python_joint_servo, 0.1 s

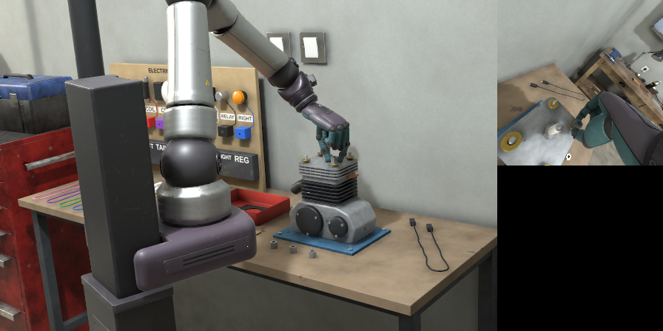R joints -52 24 -29 105 -32 55 105, 493 105 1018, 0 -1 -100, 50 -87 1, 5, tips 14 32 125, 15 61 126, 7 45 63, -10 43 56, -22 42 51. Torso joints 695. Base. Camera -523 -1169 1451, 50 82 -26, 84 -54 -7
arm.servo_j([-0.908, 0.424, -0.509, 1.831, -0.557, 0.957, 1.827])
arm.gripper.move(0.005)
arm.move_thumb(0.014, 0.032, 0.125)
arm.move_index(0.015, 0.061, 0.126)
arm.move_middle(0.007, 0.045, 0.063)
arm.move_ring(-0.010, 0.043, 0.056)
arm.move_little(-0.022, 0.042, 0.051)
torso.move(0.695)
base.move(0.000, 0.000, 0.000)

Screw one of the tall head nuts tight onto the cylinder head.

arm.servo_j([-0.907, 0.428, -0.510, 1.826, -0.550, 0.966, 1.832])
arm.gripper.move(0.000)
arm.move_thumb(0.018, 0.041, 0.122)
arm.move_index(0.016, 0.052, 0.123)
arm.move_middle(0.007, 0.045, 0.065)
arm.move_ring(-0.011, 0.042, 0.056)
